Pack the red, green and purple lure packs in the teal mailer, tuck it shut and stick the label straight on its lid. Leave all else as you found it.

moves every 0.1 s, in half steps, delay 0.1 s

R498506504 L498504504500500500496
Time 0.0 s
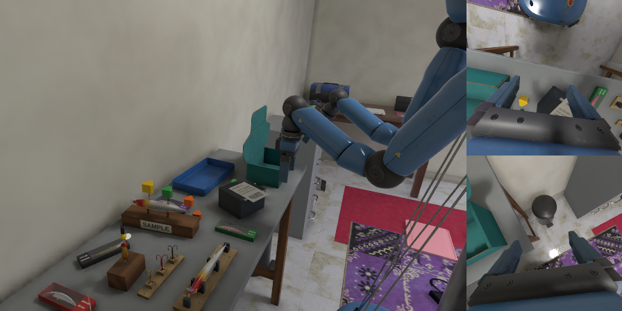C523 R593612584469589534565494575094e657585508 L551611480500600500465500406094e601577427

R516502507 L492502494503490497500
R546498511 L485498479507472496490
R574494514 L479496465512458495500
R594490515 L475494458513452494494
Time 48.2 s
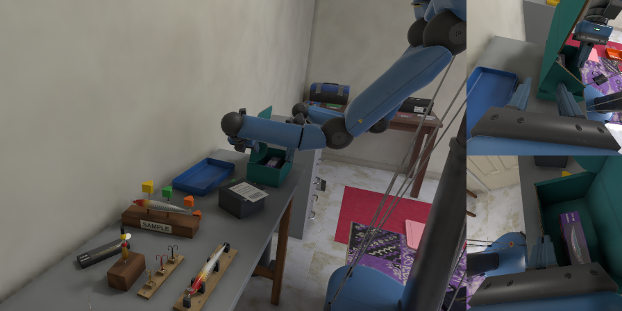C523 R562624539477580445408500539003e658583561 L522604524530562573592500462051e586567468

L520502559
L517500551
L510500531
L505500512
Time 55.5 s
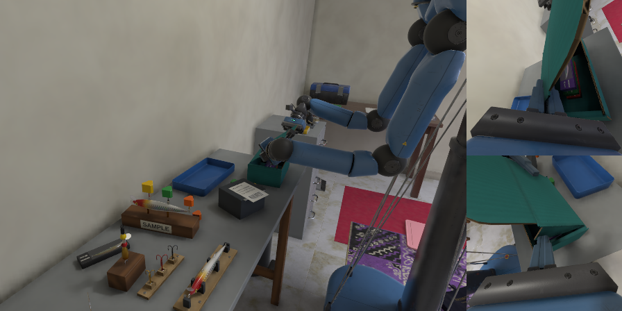C523 R561613565459570442418500558000e660583568 L537610529487540591561576475009e625585461

R509432532499506498500
R500414521500508500500
R494406508502510499500
R488408489502512499500
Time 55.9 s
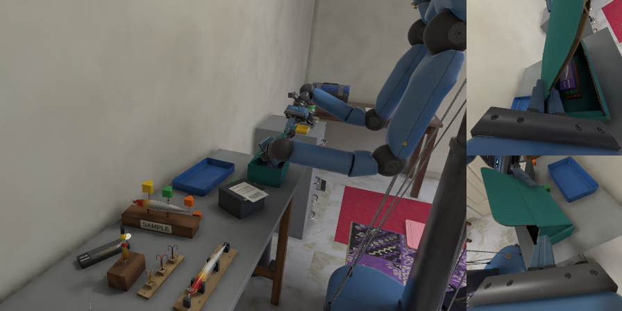C523 R562594570455570445422500563000e657582571 L537610529487541590561575475009e625585461

R481416469502514499500 L500502503500500497500
R479442444502516499500 L500502503499500496500
R479472419502516499500
R481496406500516497500 L501502502
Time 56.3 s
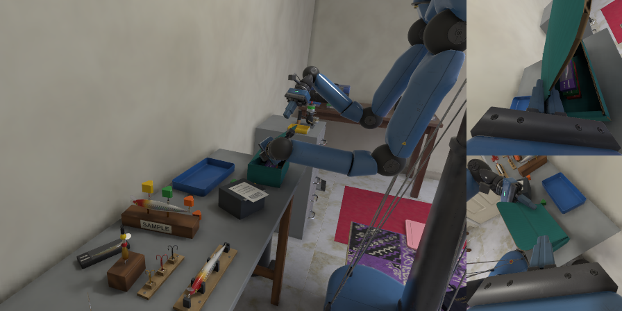C523 R558581561451572451429500570000e654581567 L537610529488541590562574474009e625585461

R482506403502516499500
R484510406502516499500
R490512410500514500500
R501522429500510500500
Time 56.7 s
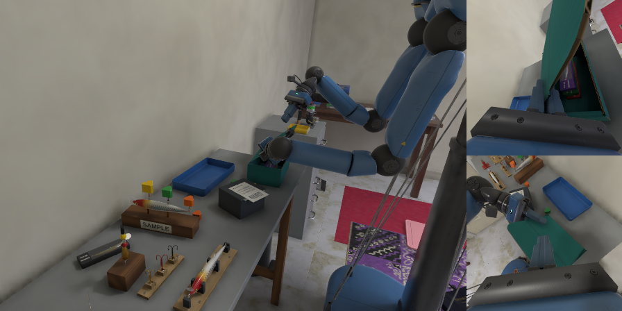C523 R553582537446573458439500579000e655583559 L537610529488541590562574475009e625585461

R518536459500506500500
R530542483500502500500
R533542493502500499500
R530544496502500496500
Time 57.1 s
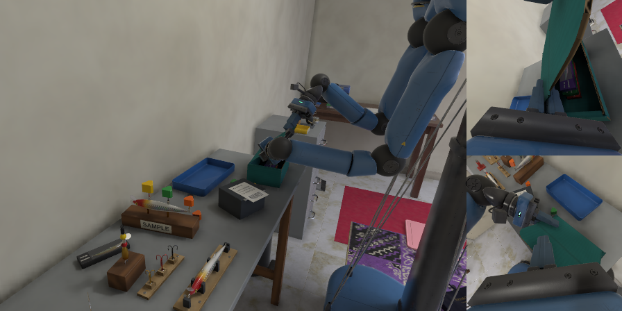C523 R557589531445573460441500581000e664585557 L537610529488541590562574474009e625585461

R525550495504500492500
R519556497505498491500
R508558501507498489500
R497558505508500488500
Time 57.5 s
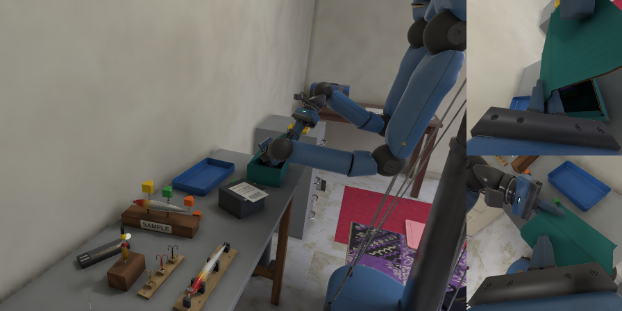C523 R561599529448577463441500581000e667585557 L537611529488541590562575474009e625585461

R486552509508500488500
R481546511507500489500
R476540512
R481534511502500496500 L501498502501500502500
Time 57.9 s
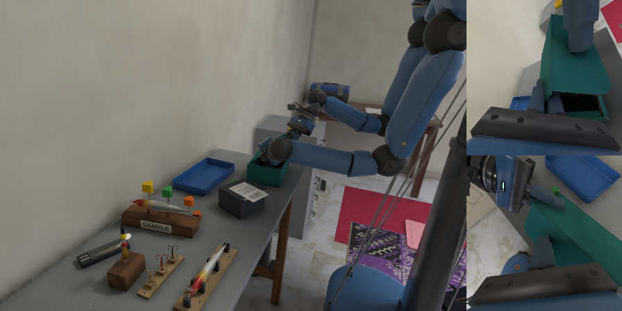C523 R557608530454582467441500581000e663584557 L537611529487541590561575474009e625585461

R495532507 L506502500504500507500
R505526503 L510506499504500515500
R510526502 L514506498506500516500
R507522502 L512508498506500516500
